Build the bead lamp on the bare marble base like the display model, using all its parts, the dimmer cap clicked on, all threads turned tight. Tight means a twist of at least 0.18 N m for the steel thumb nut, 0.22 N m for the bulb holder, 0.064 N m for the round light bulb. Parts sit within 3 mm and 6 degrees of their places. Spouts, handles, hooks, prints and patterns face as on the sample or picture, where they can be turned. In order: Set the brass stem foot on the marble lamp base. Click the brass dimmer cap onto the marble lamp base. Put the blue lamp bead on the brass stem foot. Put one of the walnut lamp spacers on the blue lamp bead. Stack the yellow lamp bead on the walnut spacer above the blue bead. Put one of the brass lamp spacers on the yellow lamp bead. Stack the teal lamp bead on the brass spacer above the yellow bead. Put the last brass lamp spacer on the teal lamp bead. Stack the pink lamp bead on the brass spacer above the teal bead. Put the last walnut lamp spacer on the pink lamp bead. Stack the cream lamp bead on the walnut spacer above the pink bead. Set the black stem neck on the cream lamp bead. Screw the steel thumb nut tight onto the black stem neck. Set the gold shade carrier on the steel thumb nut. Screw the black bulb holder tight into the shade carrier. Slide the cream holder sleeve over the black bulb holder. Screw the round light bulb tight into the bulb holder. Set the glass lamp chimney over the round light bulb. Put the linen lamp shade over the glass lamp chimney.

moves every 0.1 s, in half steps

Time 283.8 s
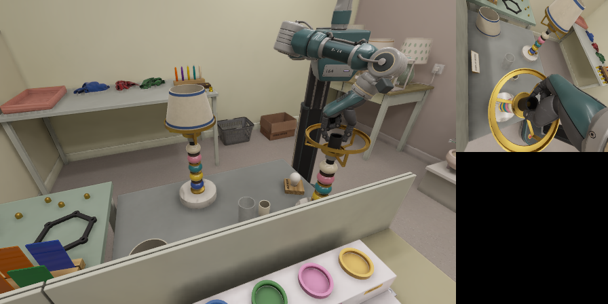C531 R581578400515599493409517538017t514524624i515569625m507545563r490543556l478542551e555517464

R504498505500538500500e529492490
R504498505499538498500e525492492
R504496505499534498500
R504496505499526498500
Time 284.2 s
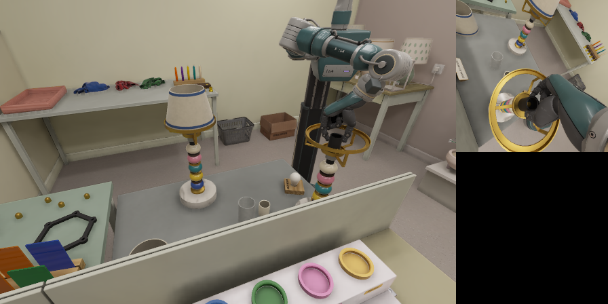C531 R581578399513599489421517560017t511524624i515569625m507545563r490543556l478542551e560515463

R506498504500518500500
R507498505500514500500e512504497
R507496505499512498500e510498497
R504498505499514498500t512539484i506462483
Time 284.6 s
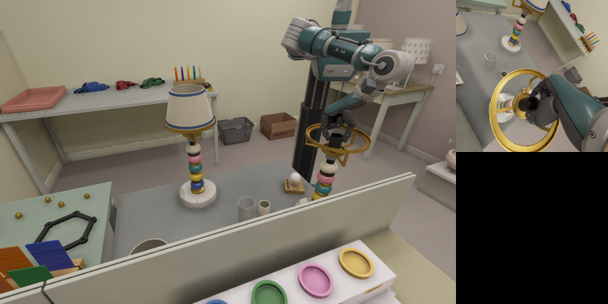C531 R581578400511599488427516566017t509525624i516568625m507545563r490543556l478542551e561515462

R504498505499514498500
R504498503500498500500t514539484
hold
hold
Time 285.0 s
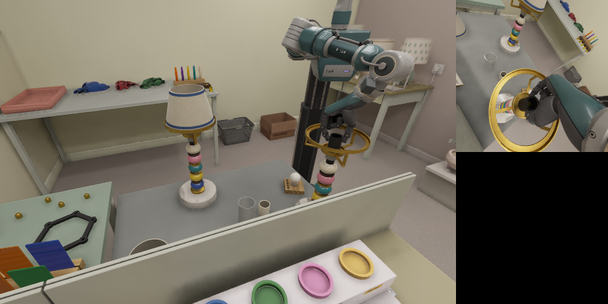C531 R581578400510599488428516567017t511525624i517569625m507545563r490543556l478542551e562515462

hold
Rt513539483
R504498503499502498500
R504498505498512496500
R504498505499520494500t514539483
R504498505500516496500
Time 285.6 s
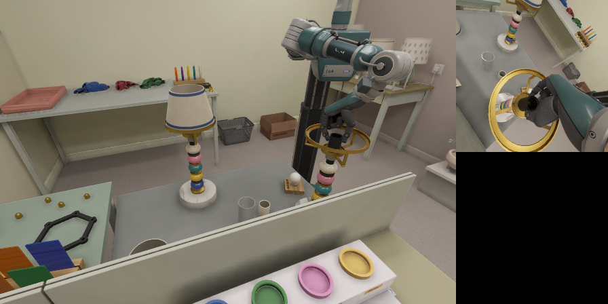C531 R581578400511598487433517572017t511525624i517568625m507545563r490543556l478542551e561516462

Rt515540483i505463483
hold
hold
Rt508522494i502480494
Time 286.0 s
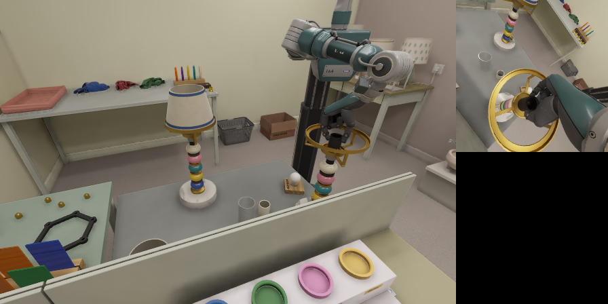C531 R581578400511599487434517574017t512524624i516568625m507545563r490543556l478542551e562516462

Rt499500500i501500500
Rt499499500i501501500
Rt499499500i500501500
Rt500499500i500501500
Rt500498499i500502500
